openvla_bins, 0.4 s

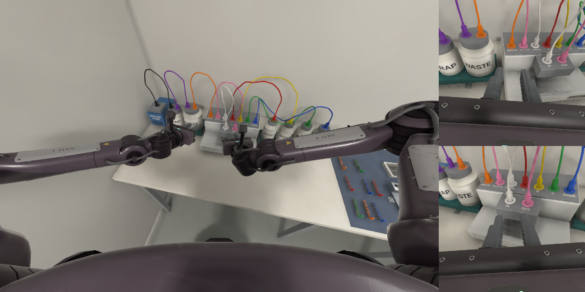R 55 -42 638, -12 -45 89, 99 -10 9, 26. L -117 -85 639, 34 -41 85, 93 30 -23, 26. Base. Head 0 52. Camera 672, 0 -61 -79

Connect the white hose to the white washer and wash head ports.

done
